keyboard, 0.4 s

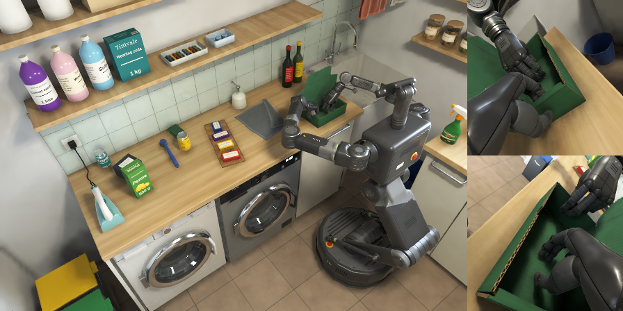R 499 1382 1700, -5 100 6, -83 0 -56, 26, tips 15 27 124, 24 70 126, 6 67 125, -10 40 66, -22 39 60. L 375 1354 1605, 3 99 14, -82 11 -56, 4, tips 16 -39 120, 22 -58 123, 6 -58 122, -10 -43 56, -22 -41 51. Base. Camera 1401, -5 72 70, 100 8 0

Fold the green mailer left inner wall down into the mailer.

R> w1 index 0 -2 0 L> d1 f1 w1 k1 j1 x4 thumb -1 5 3 index 0 -2 1 middle 0 -3 1
